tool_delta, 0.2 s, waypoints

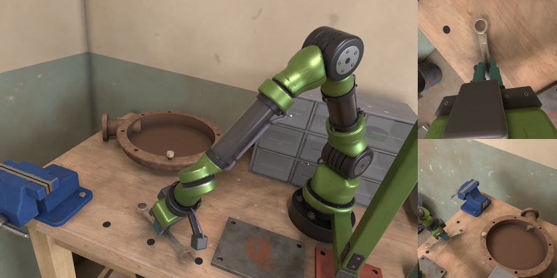R -42 506 457, -28 91 30, 73 0 69, 15. Camera 542, 7 50 87, 99 -13 0

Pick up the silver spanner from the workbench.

R520500459500500500486
